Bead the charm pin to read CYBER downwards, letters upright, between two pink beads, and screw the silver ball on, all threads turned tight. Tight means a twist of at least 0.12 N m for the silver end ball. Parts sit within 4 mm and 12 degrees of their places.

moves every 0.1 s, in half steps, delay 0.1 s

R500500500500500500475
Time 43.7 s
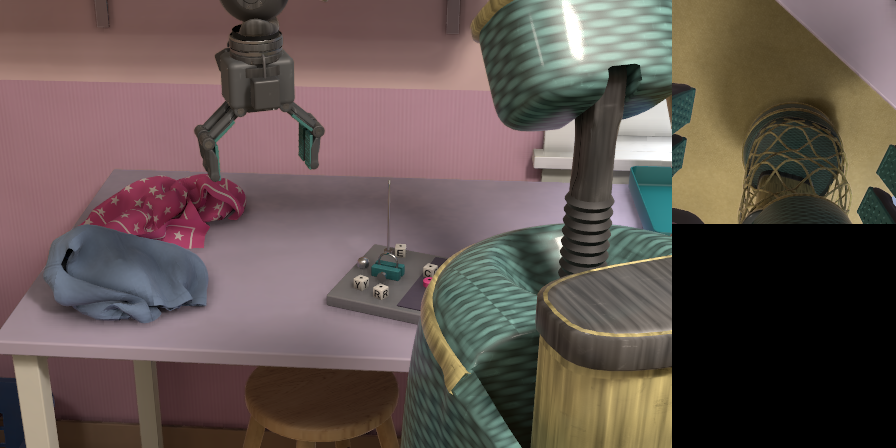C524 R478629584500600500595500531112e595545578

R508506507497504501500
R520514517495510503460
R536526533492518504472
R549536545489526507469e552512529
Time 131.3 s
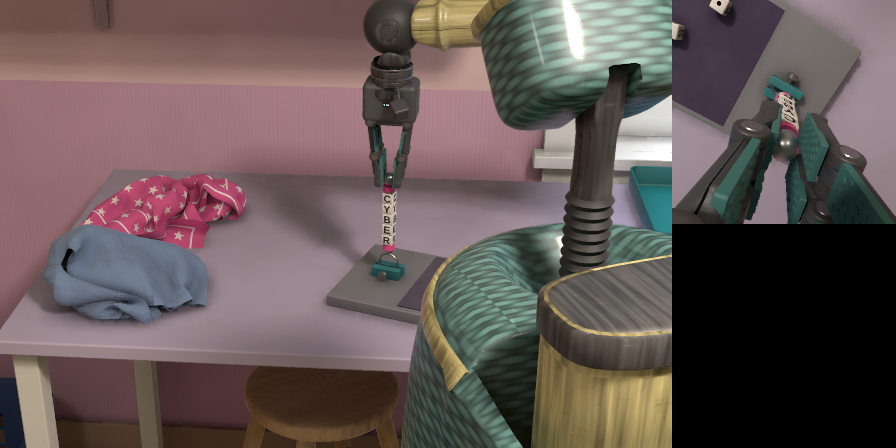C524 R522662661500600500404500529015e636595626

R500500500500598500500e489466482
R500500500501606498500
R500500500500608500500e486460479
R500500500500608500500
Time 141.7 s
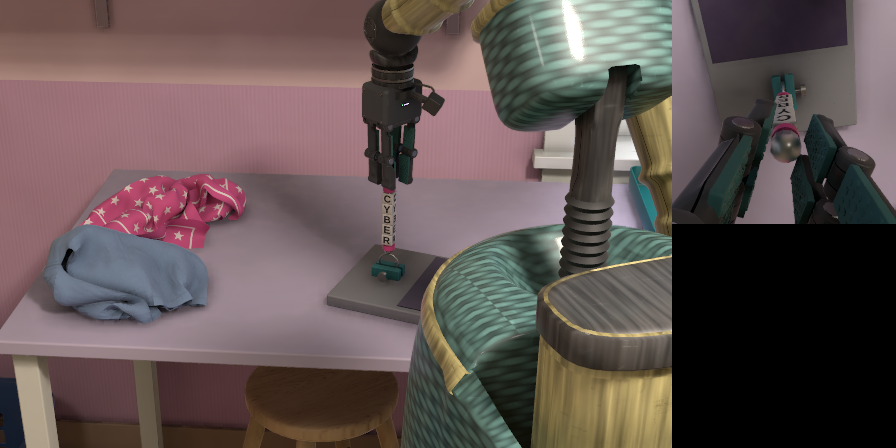C524 R522663661500600500424500435029e572546569

R500500500500496500500
R498500499500476500500
R498498499501450498500
R502498501500424500500
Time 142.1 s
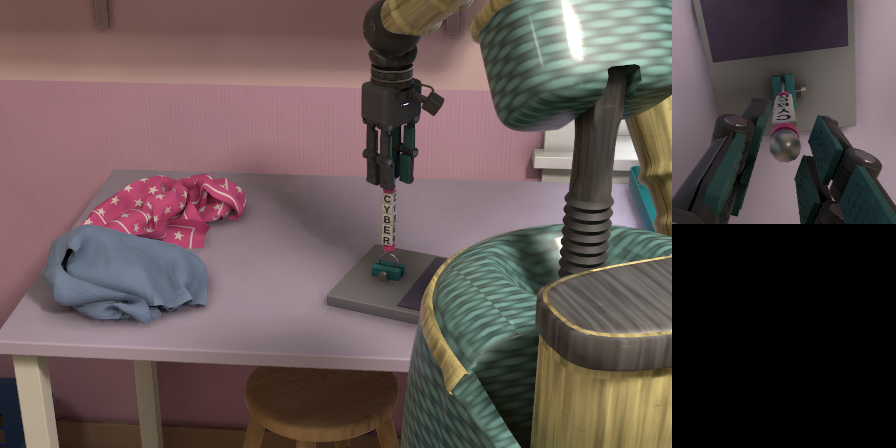C524 R522663661500600500433500426030e575546571

R500500500500404500500e574502545
R500500500500396500500
R500500500500396500500e578514552
R499500497500396500500
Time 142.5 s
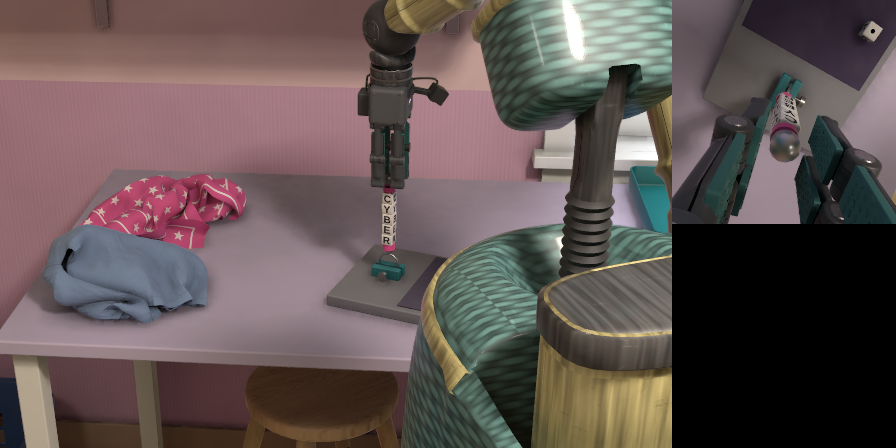C524 R522663661500600500498500400030e591548581

R501500498500394500500e575524554
R500500500500394500500
R500500500500396500500e566532555
R498500499498396499500
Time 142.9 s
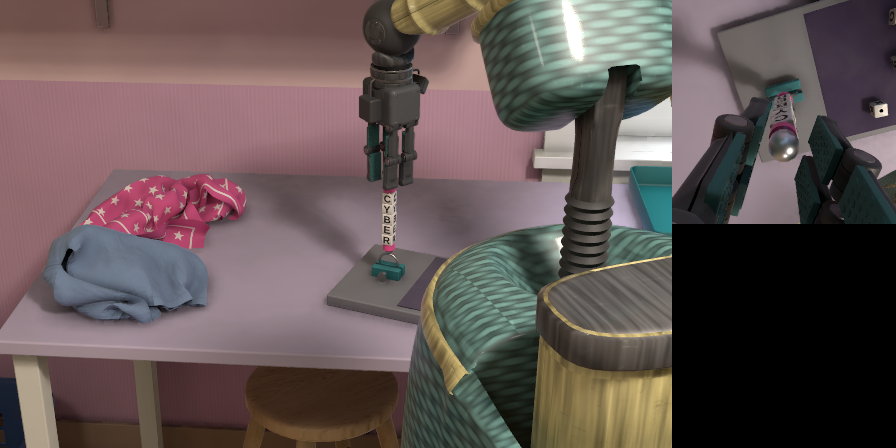C524 R522663661500600501571500429030e606553592

R500500500498394499500e559540553
R500500500500394500500
R500500500500396500500e552544546
R499500497500396500500
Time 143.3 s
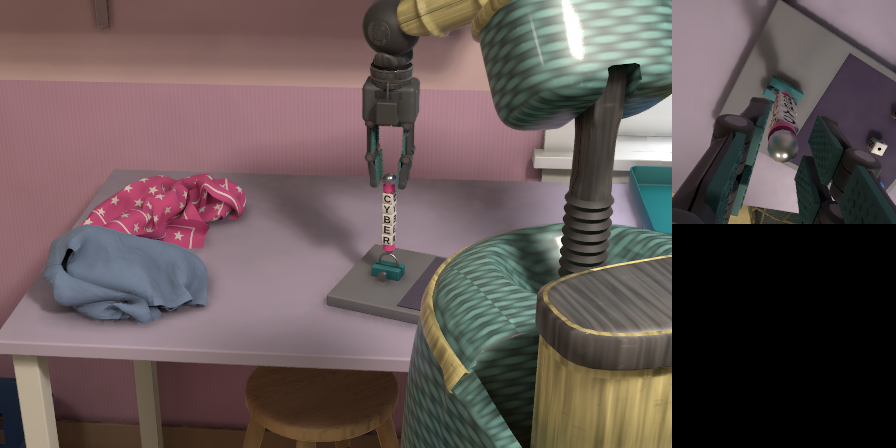C524 R522663661500600500600500491030e615560600

R498500499500396500500e543548543
R500500500500394500500
R500500500500394500500e534548538
R498500499500394500500
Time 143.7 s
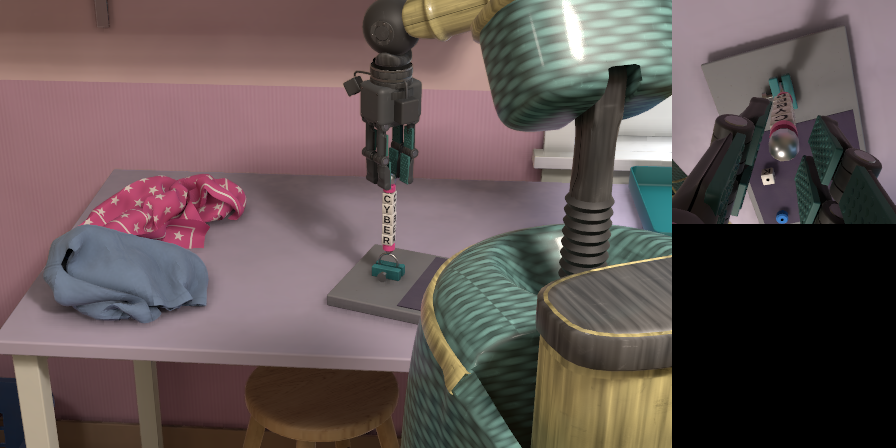C524 R522663661500600500576500565030e625570610

R498500499500396500500e527546534
R501500498500396500500
R501500498501394498500e522544530
R498500499501394498500
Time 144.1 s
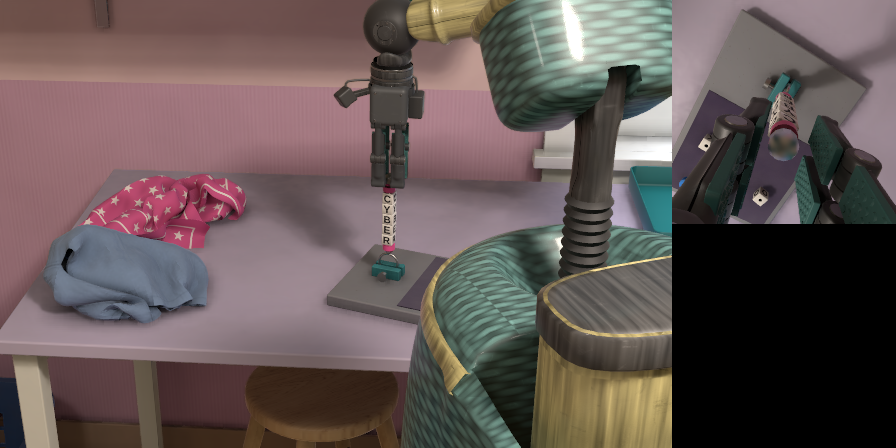C524 R522662661500600500497500600030e632582618

R498502499500394500500e516544528
R500500500500396500500
R502500501500398500500e514540523
R499500497500416500500
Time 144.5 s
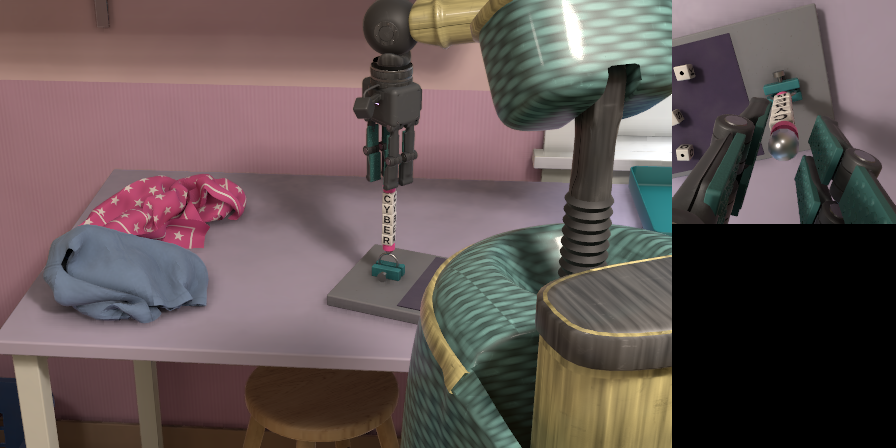C524 R522662661500600500427500568030e635591624

R498502499500438500500
R500500500500464500500
hold
hold
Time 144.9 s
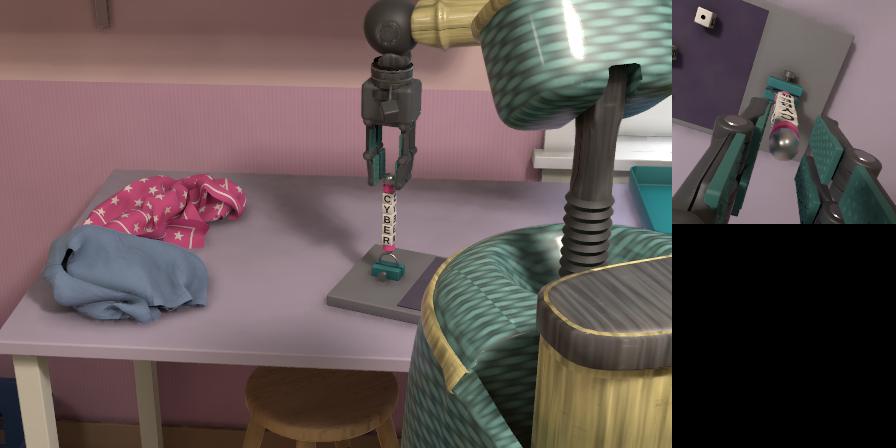C524 R522663661500600500406500535030e636593625

R498498499500502500483
hold
hold
R500500500500500500494
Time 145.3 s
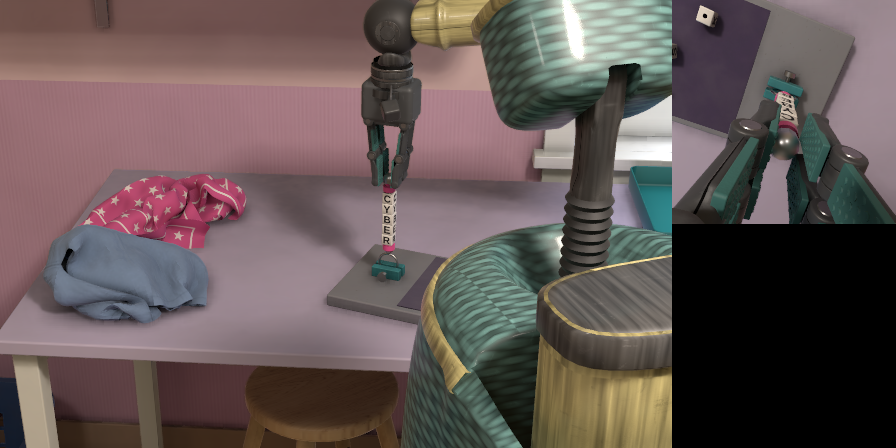C524 R522663661500600500406500535016e636593625

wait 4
R500502500
hold
hold
R500502500500524500500e498498499
R500502500500550500500
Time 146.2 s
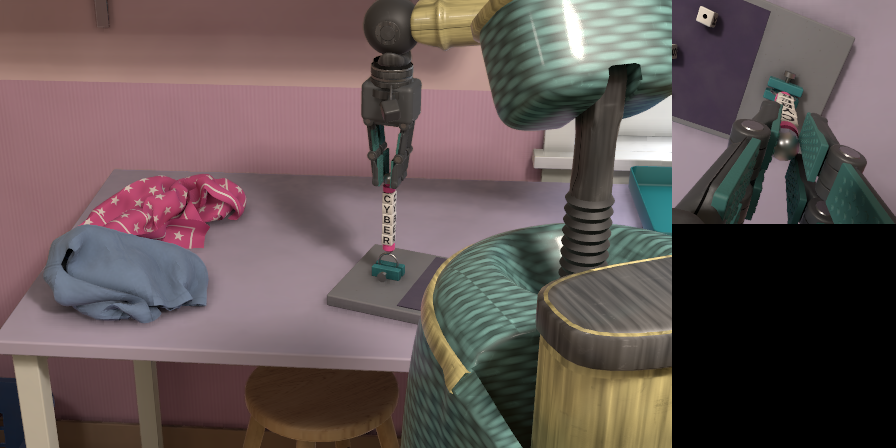C524 R522663661500600500406500535015e636593625

R500502500500574500500e492476487
R500502500500592500500
R500502500500600500500e486464479
R500502500500602500500
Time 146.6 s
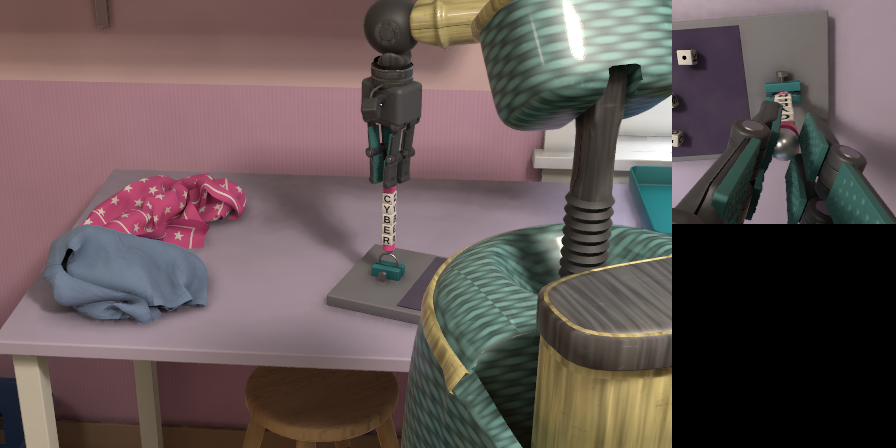C524 R522663661500600500436500577015e634588622

R500502500500602500500e483462476
R500502500500602500500
R500502500498602499500e477460474
R500502500498602499500
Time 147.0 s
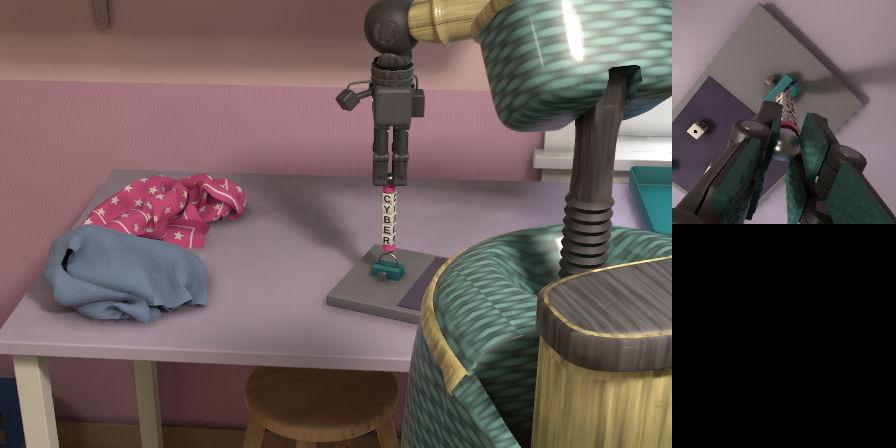C524 R522663661499600500517500599015e630577615

R500502500500602500500e472458470
R500502500501600498500
R500502500499600497500e467458466
R500502500500602500500
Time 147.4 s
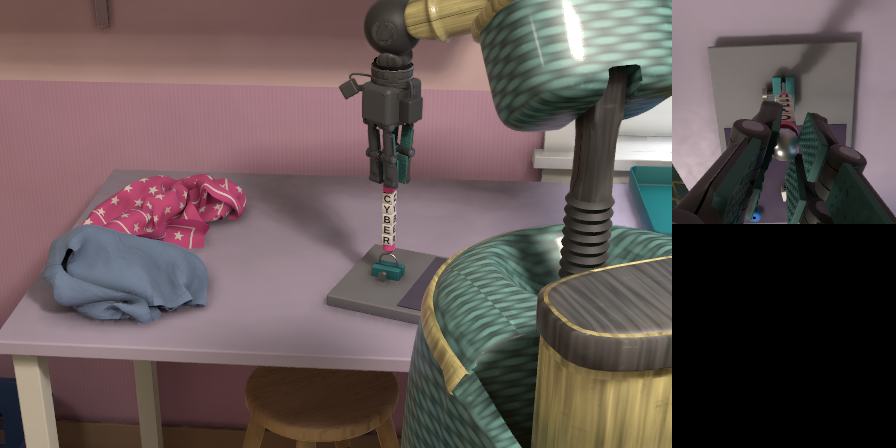C524 R522663661500600500581500559015e623568608

R500502500500602500500e460456462
R500502500501602498500
R500502500498602499500e451460457
R500502500500602500500e449464456
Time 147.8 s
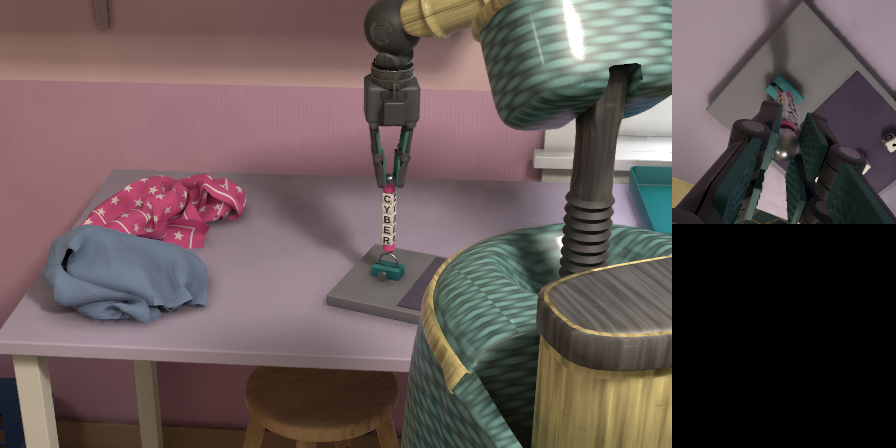C524 R522663661499600500600501496015e617561602

R500502500501602498500
R500502500501602498500e438464453
R500504500501602498500
R500504500501602498500
